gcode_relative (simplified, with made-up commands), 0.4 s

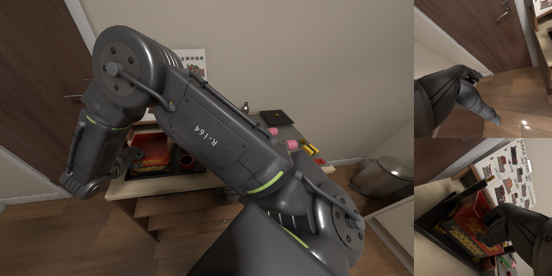R 520 -88 913, 6 -45 -89, 76 -56 33, 9, tips 12 29 103, 19 49 105, 4 51 104, -8 36 47, -18 35 43. L 428 343 1162, 0 0 -100, -100 0 0, 81, tips 13 10 103, 18 -89 104, 3 -90 105, -11 -90 102, -24 -88 86. Base. Head -42 43. Camera 114 -54 1331, 54 -50 -68, -67 -74 0

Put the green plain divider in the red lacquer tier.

T1 G91 G1 X-0.8 Y-9.3 Z33.5 A0.7 B-0.2 C0.0 S14.3
T1 M100 (thumb) 0.9 0.2 1.0
T1 M100 (index) 0.0 0.5 0.1
T1 M100 (middle) 1.0 -0.7 1.0
T1 M100 (ring) 0.1 -1.7 4.7
T1 M100 (little) -0.3 -1.2 3.4
